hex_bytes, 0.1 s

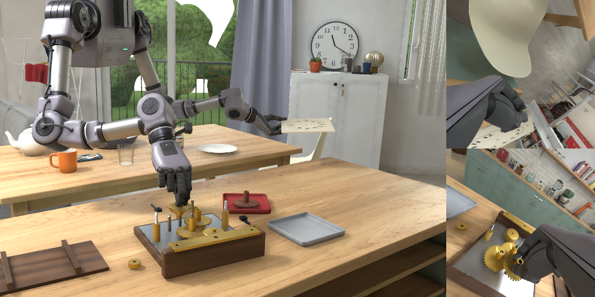R -91 357 981, 5 100 -2, 44 -4 -89, 6, tips 15 35 124, 21 56 126, 5 56 125, -12 43 56, -28 40 51. L 251 303 1764, 94 -22 25, -21 -97 -6, 0, tips 15 -40 124, 21 -52 125, 5 -53 125, -11 -54 121, -29 -53 107. Base. Camera 1301, 1 23 97, 100 -2 0

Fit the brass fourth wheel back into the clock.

7FC800826800800800FFF800800800800800800800800800800800800800800800800800800800800800FFF800800800800800800800800800800800800800800800800800800
